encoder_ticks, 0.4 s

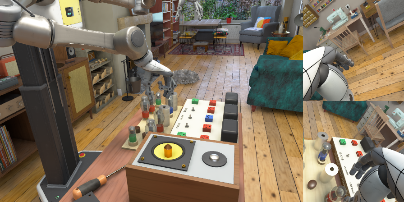R joints 24 75 -50 119 51 -42 25, 545 -349 172, -5 -2 -100, 85 52 -5, 49, tips 14 20 134, 25 85 135, 6 85 135, -11 43 70. L joints 58 46 -45 115 44 -95 65, 678 164 396, 0 0 -100, -100 0 0, 104, tips 9 10 133, 25 -112 135, 7 -113 135, -11 -113 131. Torso joints 859. Camera 607 -1113 488, -10 91 -40, 99 9 -5
2319,2898,1481,3407,2630,1568,2338,49,14,20,134,25,85,135,6,85,135,-11,43,70,2704,2574,1534,3359,2544,972,2785,104,9,10,133,25,-112,135,7,-113,135,-11,-113,131,859

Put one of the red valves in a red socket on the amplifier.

2269,2872,1493,3392,2551,1606,2363,55,13,15,134,26,87,135,6,86,135,-11,43,72,2705,2574,1534,3357,2544,972,2785,104,9,10,133,25,-112,135,7,-113,135,-11,-113,131,859
